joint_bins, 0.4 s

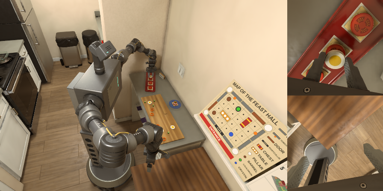R joints -56 134 48 119 -65 12 157, 457 -349 261, 0 0 -100, 0 -100 0, 110. L joints 72 85 -110 69 -54 11 -157, 295 746 56, 0 0 -100, 82 57 0, 38. Torso joints 927. Base. Camera 461 -805 1217, -11 72 -69, 98 19 4

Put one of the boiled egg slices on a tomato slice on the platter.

128 128 128 129 128 128 128 255 117 122 124 122 142 133 132 87 128 128 128 128
